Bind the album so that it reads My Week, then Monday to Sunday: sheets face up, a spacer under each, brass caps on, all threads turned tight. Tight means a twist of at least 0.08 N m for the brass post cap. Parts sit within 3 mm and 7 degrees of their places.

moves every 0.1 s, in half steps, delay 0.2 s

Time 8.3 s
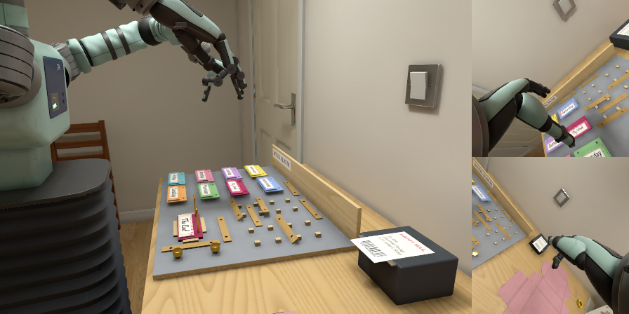C516 R489506358500600500596500529000t530569580i525598600m504534562e404464313 L491517467500600500404500471080t513510603i518411604m503410605e434466526

Rt500498500m500500495
R499500504498498499500t500498500
R504514509494496498500
R509540519488490499500e530494504
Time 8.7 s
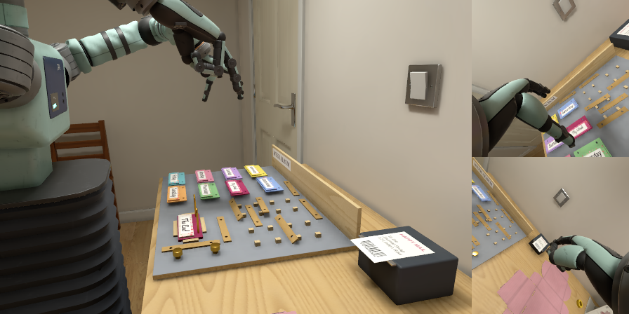C516 R489506358500600500596500529000t528567579i524593602m504534555e404464313 L491517467500600500404500471080t513510603i518411604m503410605e434466526

R513568533484480499500e548492508
R509594546482470499500e562500508
R497614560484460497500e571512506
R476628574492452498500e573526507
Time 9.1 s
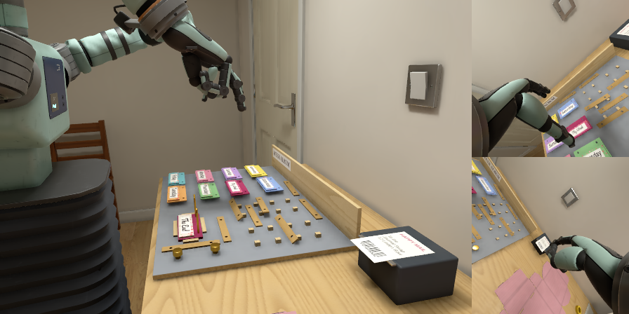C516 R492518363501599490592503540000t528566579i524593602m504534554e414463314 L491517467500600500404500471080t513510603i518411604m503410605e434466526

R451628584502448501500
R429618586512450503500
R416598582517454505500
R414572573521462506500e530556496
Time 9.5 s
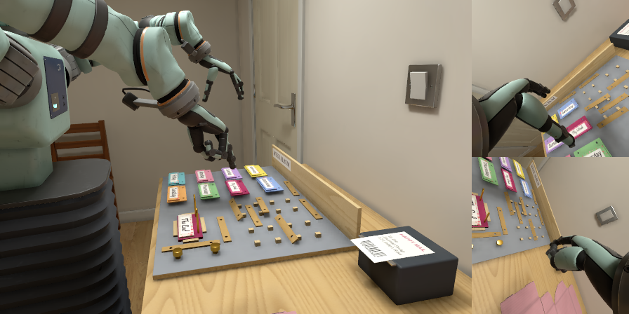C516 R486547379505599488571505570000t528566579i524593602m504534554e429472315 L492517467500600500404500471080t513510603i518411604m503410605e434466526

R428546556519472506500e516550494
R451526534514482502500
R477510516
R492500506502498501500
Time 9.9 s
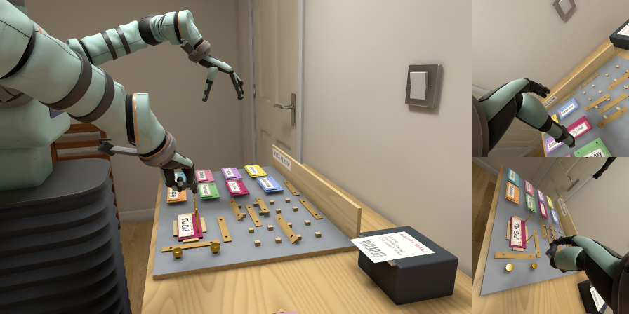C516 R470562394503600503551496586000t528566579i524593602m504534554e433482314 L491517467500600500404500471080t513510603i518411604m503410605e433466526

hold
hold
hold
hold
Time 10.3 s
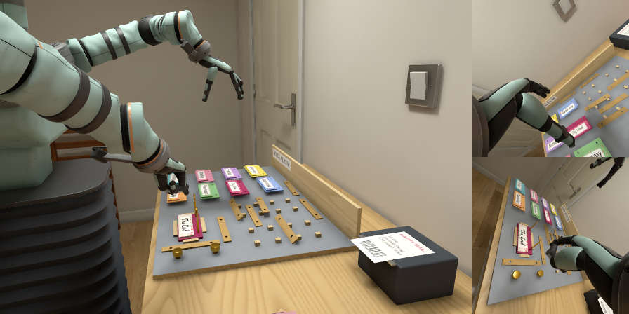C516 R468563395503600505549495587000t528566579i524593602m504534554e433482314 L491517467500600500404500471080t513510603i518411604m503410605e434466526

hold
R496494501
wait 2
R497500503 L496500505m500501500
R497520503 L497514518t500494501i500506501m500506500
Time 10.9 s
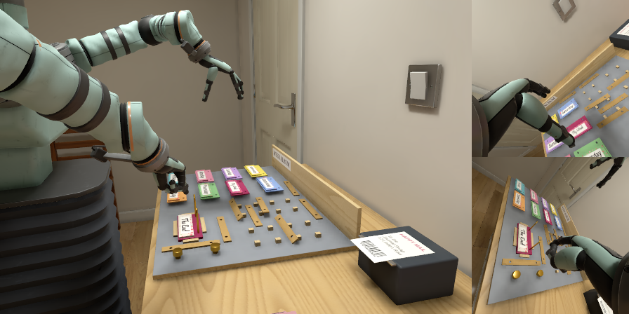C516 R468562395503600505549495587000t528566579i524593602m504534554e433482314 L491517467500600500404500471080t513510603i518411604m503410605e434466526

R498544501 L499532533500502500500t500492501i500509501
R498566501 L499550548t500493502i500504501m500504500
R498582501 L499560560500502500500t500498500i500501500
R496582501 L498566566500504500500t500498500i500501500
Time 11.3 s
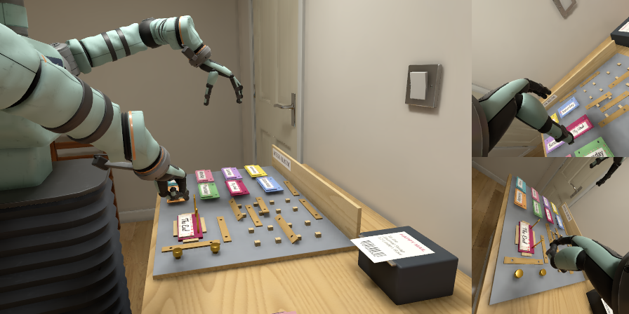C516 R468572395503600505549495587000t528566579i524593602m504534554e435491314 L492525473500600500404500472074t513504605i518418606m503416605e432471532

R495570503 L498570566500504500500t500496500i500503500m500502500
R495538503500502500500 L498570566500504500500t500500499i500501500
L497570568500504500500t499500500m500501500
R498498501 L499570568501504498500t500496500i500503500m500502500
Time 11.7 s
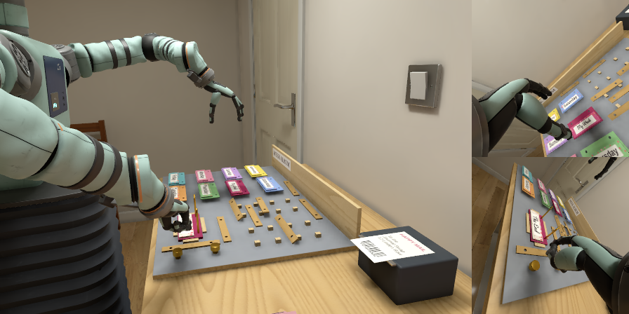C516 R468587395502600505549495587000t528566579i524593602m504534554e435504315 L492538486500600500403500474070t513501605i518420606m503417605e427482543

L499570568t500499500i500499500m500501500
L499572568500502500500t500495500i500502500m500502500
R498496499 L500570566500504500500t500501500i500500499m500502500
L500570566t500498500i500502500m500501500
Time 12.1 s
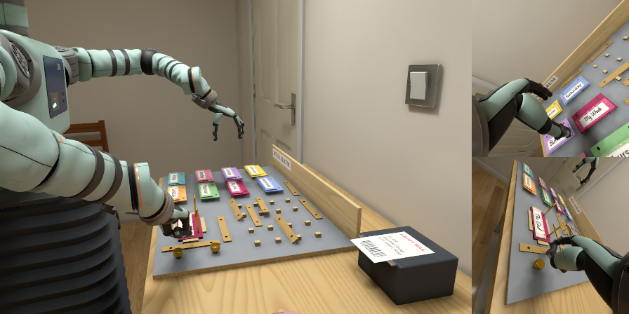C516 R468587396502600505550495587000t528566579i524593602m504534554e435505315 L492555501500600500403500477067t513499605i518420606m504418605e420493551

L500570566499504498500t500503500i500499500m500502500
L499570568t500502500m500501500
L498568566500502500500
L498560558500504500500e488526505
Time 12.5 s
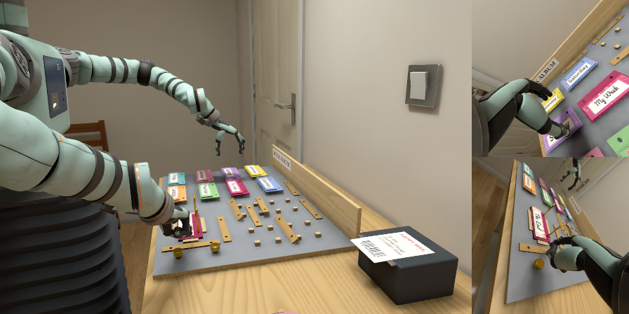C516 R468587395502600505550495587000t528566579i524593602m504534554e435504315 L493573518500600500402500480067t513500605i518421605m504421605e414502555

L499548548i500501500e493520502
L499526527
L498506508
hold
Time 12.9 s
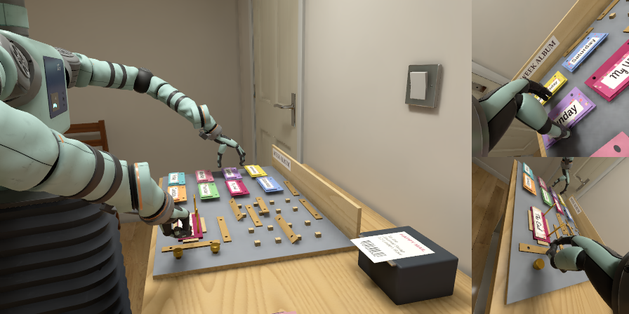C516 R468587395502600505550495587000t528566579i524593602m504534554e435504315 L493584528500600500402500482067t513501605i518421605m504421605e412507556

hold
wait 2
L498494501
hold
hold
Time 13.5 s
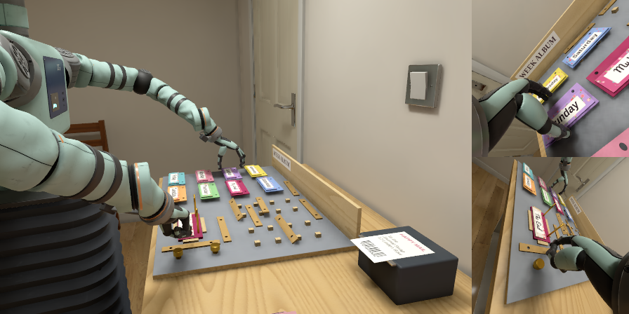C516 R468587395502600505550495587000t528566579i524593602m504534554e435504315 L493585528500600500402500482067t513501605i518421605m504421605e412507557

hold
R500512500
R500524500
R500524500
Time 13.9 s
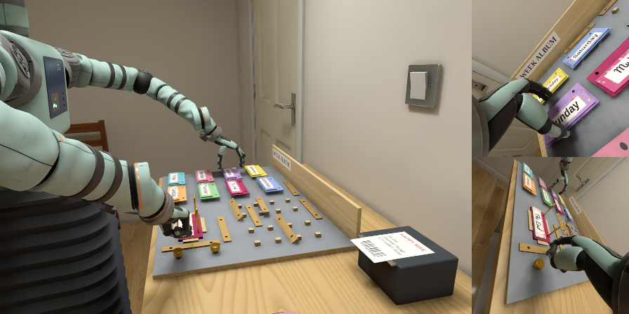C516 R468589395502600505550495587000t528566579i524593602m504534554e435506315 L493584528500600500402500482067t513501605i518421605m504421605e411507557

R498518501
R498510501
R496506501
R484502497
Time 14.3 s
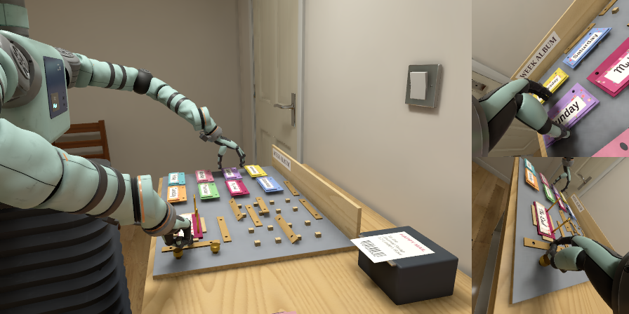C516 R468593395502600505550495587000t528566579i524593602m504534554e435510316 L493584528500600500402500482067t513501605i518421605m504421605e411507557

R473498494
R462498493
R459498492i500498501
R464498494
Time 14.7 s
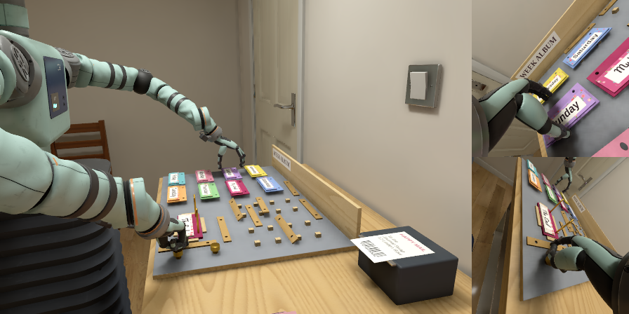C516 R463593395503600505550494587000t528566579i524594601m504534554e432510314 L493584528500600500402500482067t513501605i518421605m504421605e411507557

R472498496
R484498497i500498501
R494496498
R498488499
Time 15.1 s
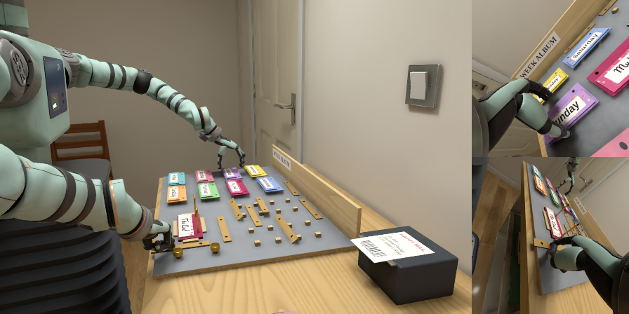C516 R457593393503600505550494587000t528566579i524593602m504534554e428510312 L493584528500600500402500482067t513501605i518421605m504421605e412507557

R498478501
R498470501
R498468501i500501500
R498478499
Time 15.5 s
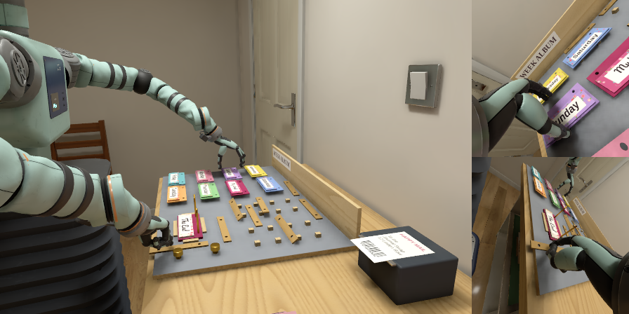C516 R457589394502600505550495587000t528566579i524591603m504534554e428507312 L493584528500600500402500482067t513501605i518421605m504421605e412507557

Ri500501499
hold
hold
hold
R502472501
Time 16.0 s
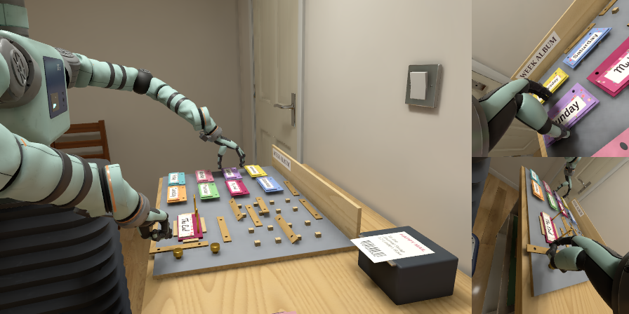C516 R457587393502600505550495587000t528566579i524592602m504534554e428505312 L493584528500600500402500482067t513501605i518421605m504421605e412507557

R510448501
R529436506500504500500
R549434516500512500500
R556450537500522500500
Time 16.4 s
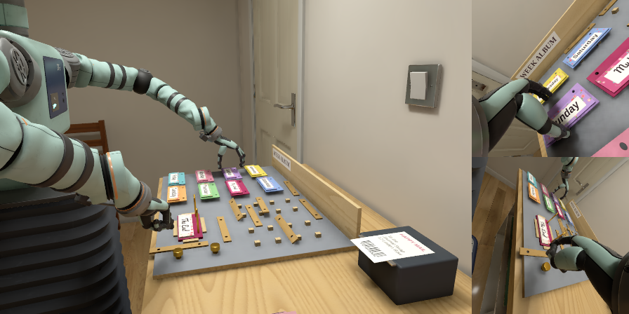C516 R461578394503600505551495586000t528566579i524593602m504534554e431496312 L493584528500600500402500481067t513501605i518421605m504421605e412507557

R550472558500532500500
R535496573500536500500
R522514581501538498500e548628558
R532520578501540498500
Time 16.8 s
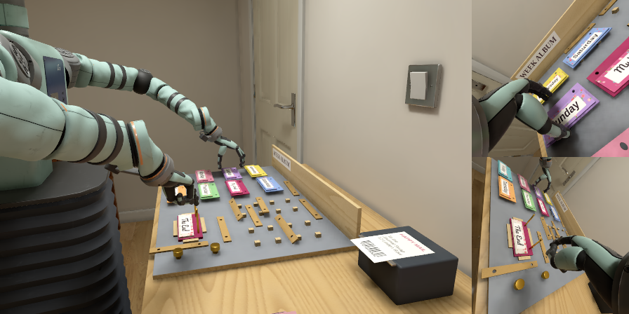C516 R471572406502600504568496573000t528566579i524593602m504534554e439508317 L493584528500600500402500482067t513501605i518421605m504421605e412507557

R546520572501538498500
R553522569499538498500
R553522569499538498500
R553522567501538498500
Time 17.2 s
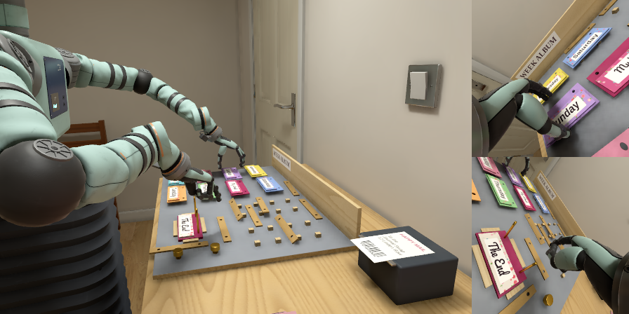C516 R481577422504600502587496550000t528566579i524593602m504534554e448531335 L493584528500600500402500481067t513501605i518421605m504421605e411507557

R552526565501538498500
R544534556501532498500
R533538545501526498500e509528571
R518524524e505512541
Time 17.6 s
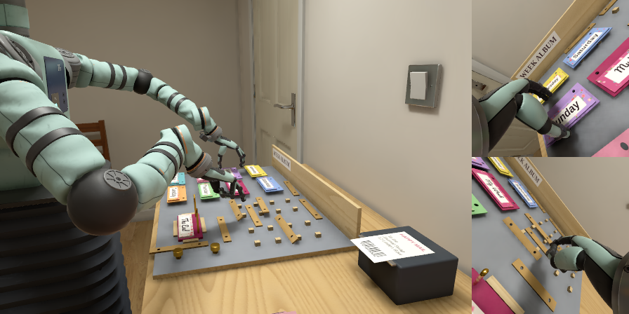C516 R493584436504600501597496525000t528566579i524593602m504534554e453544356 L493584528500600500402500481067t513501605i518421605m504421605e411507557

R505506506501504498500
hold
hold
hold
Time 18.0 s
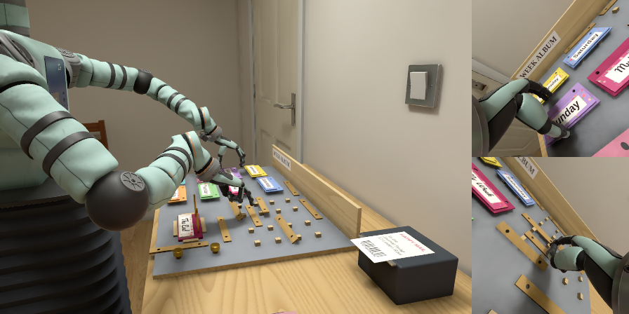C516 R495587439505600501598495519000t528566579i524593602m504534554e454546361 L493584528500600500402500482067t513501605i518421605m504421605e411506557

hold
R501500498
hold
hold
hold
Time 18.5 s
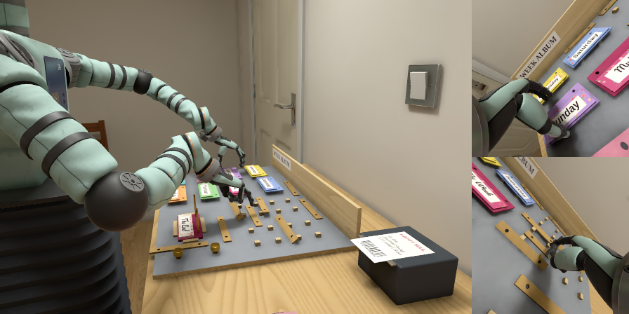C516 R496587439505600501598495519000t528566579i524593602m504534554e454546361 L493584528500600500402500482067t513501605i518421605m504421605e411506557

R501510498
R501524498
R499524498
R499518498
R498510499
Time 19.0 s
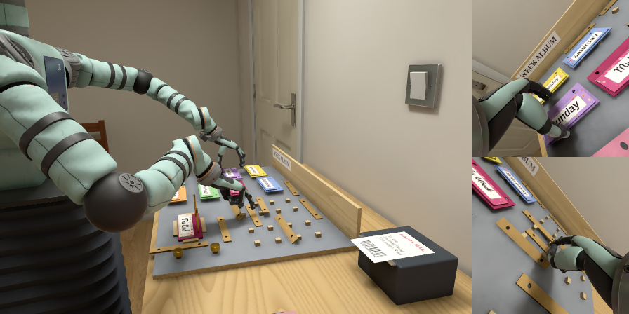C516 R496591439505600501598495519000t528566579i524593602m504534554e453547361 L493584528500600500402500482067t513501605i518421605m504421605e411506557

R499506498
R500502485
R501500473
R507498462
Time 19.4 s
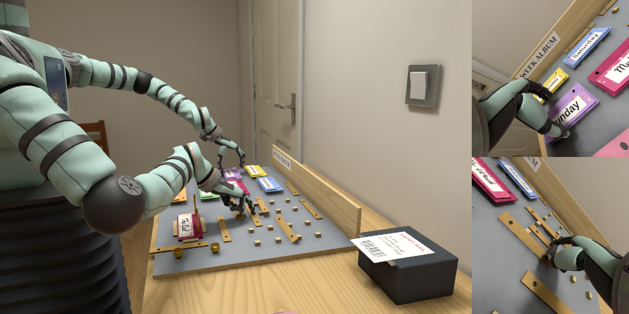C516 R496593438505600501598495519000t528566579i525593601m504534554e452547360 L493584528500600500402500482067t513501605i518421605m504421605e411506557

R508498459i499498501e501484467 L499496498
R504498464e502484471
R502498471
Ri499498501
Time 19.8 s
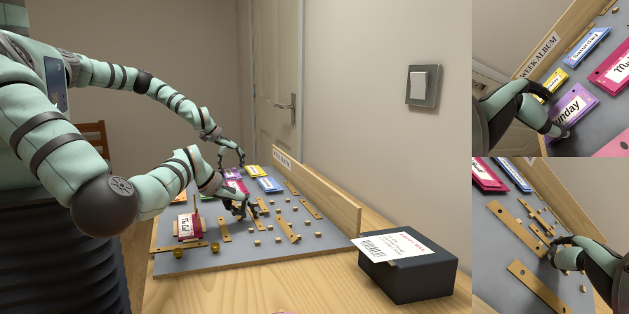C516 R498594430505600501598494519000t528566579i525593601m504534554e451544353 L493584528500600500402500481067t513501605i518421605m504421605e411507557

R499498496
R501488498i499497501
R500478500
R500470500i500499500
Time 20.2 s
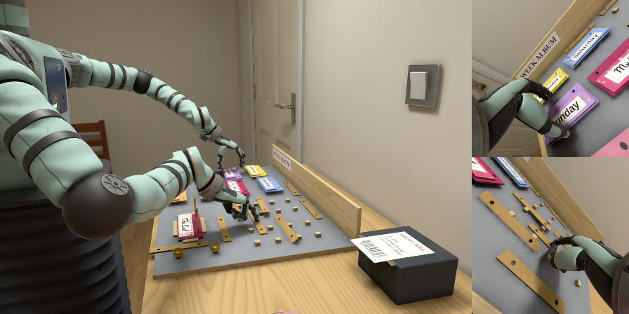C516 R498593428505600501598495519000t528566579i524593602m504534554e451543351 L493584528500600500402500481067t513501605i518421605m504421605e411507557

R498466499i501501500
R498478499
R498492499i500501500
R498496499
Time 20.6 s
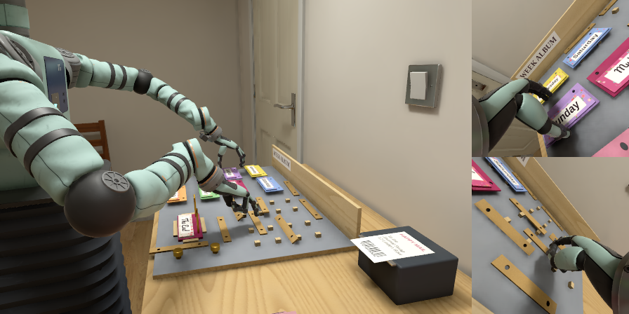C516 R498587428505600501598495519000t528566579i524592602m504534554e452542351 L493584528500600500402500482067t513501605i518421605m504421605e411506557

hold
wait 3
R496496501
hold
hold
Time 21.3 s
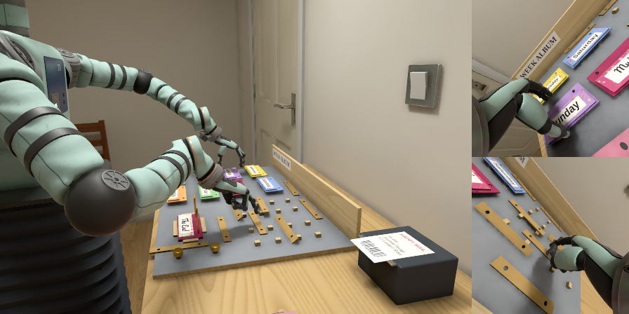C516 R498587428505600501598495519000t528566579i524592602m504534554e452542351 L493584528500600500402500482067t513501605i518421605m504421605e411507557

hold
R513490499
R530486503
R550490506
R569496507
